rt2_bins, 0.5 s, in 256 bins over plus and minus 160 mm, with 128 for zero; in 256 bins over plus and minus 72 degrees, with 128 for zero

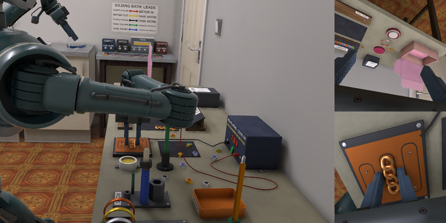R 392 -60 26, 1 0 -100, 86 -51 1, 25. L 391 444 318, 59 -10 -80, 21 98 3, 110. Base. Camera -140 -920 454, 59 75 -30, 80 -60 6

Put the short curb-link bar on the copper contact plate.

0 139 135 184 131 126 128 138 128 128 128 128 128 128 0 128 128 128
